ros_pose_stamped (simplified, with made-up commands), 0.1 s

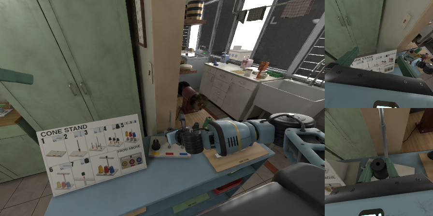R 515 -190 157, 83 11 -54, 13 -99 0, 38. L 437 233 531, 78 -34 -53, -43 -90 -5, 110. Base. Head -17 34. Camera 122 -26 602, 79 -24 -56, -29 -96 0
right_pose: {position: {x: 0.5152, y: -0.1903, z: 0.1572}, orientation: {x: -0.875, y: -0.058, z: -0.479, w: 0.032}}
right_gripper: {position: 0.0375}
left_pose: {position: {x: 0.4367, y: 0.2335, z: 0.5312}, orientation: {x: 0.850, y: -0.205, z: 0.479, w: 0.083}}
left_gripper: {position: 0.1100}
base: {forward: 0.0000, left: 0.0000, turn_left: 0.000}
head: {pan: -0.299, tilt: 0.600}

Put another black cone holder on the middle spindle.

right_pose: {position: {x: 0.5140, y: -0.1889, z: 0.1483}, orientation: {x: -0.875, y: -0.058, z: -0.479, w: 0.033}}
right_gripper: {position: 0.0351}
left_pose: {position: {x: 0.4368, y: 0.2335, z: 0.5310}, orientation: {x: 0.850, y: -0.205, z: 0.479, w: 0.083}}
base: {forward: 0.0001, left: 0.0000, turn_left: 0.000}
head: {pan: -0.297, tilt: 0.600}
